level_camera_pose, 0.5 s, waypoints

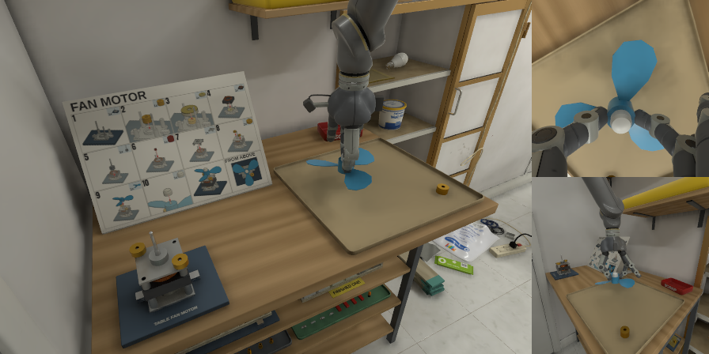R 171 393 670, 1 100 3, 10 -3 99, 29, tips 0 -27 175, 30 106 172, 0 26 177, -30 106 172. Base. Camera 488, -3 55 84, 100 5 0
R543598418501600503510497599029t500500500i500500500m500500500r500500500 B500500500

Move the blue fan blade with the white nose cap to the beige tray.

R560607431502600503514497599015t500531486i500503498m500453475r500503498
